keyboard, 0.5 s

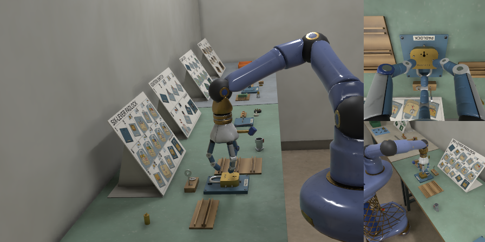R 91 544 1367, 0 100 0, -66 0 -75, 40, tips 0 -28 146, 24 14 147, -24 14 147. Base. Camera 617, -3 27 96, 99 10 0

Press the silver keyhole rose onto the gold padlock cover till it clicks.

> a4 r3 w1 z19 thumb 0 -15 4 index 13 8 4 middle -13 7 4
